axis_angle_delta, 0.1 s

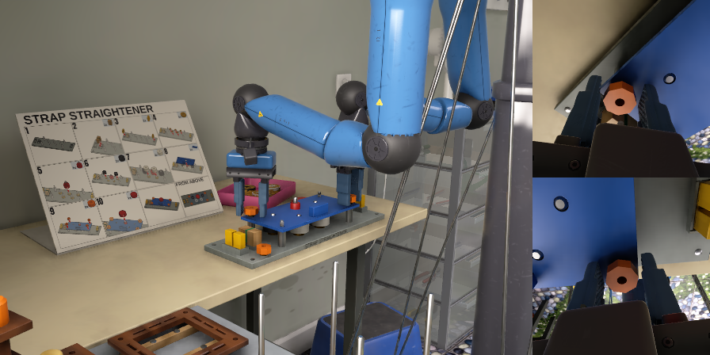R 232 -44 57, 0 0 -100, -20 -98 0, 39. L 379 145 57, 0 0 -100, -95 -30 0, 39. Base. Camera -185 1143 404, 46 -86 -24, -88 -47 0

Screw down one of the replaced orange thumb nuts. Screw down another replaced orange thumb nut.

right position: 0.0 0.0 0.0; rotation: 0.00 0.00 1.00 28.5
left position: 0.0 0.0 0.0; rotation: 0.00 0.00 1.00 28.0
base: 0.0 0.0 0.0
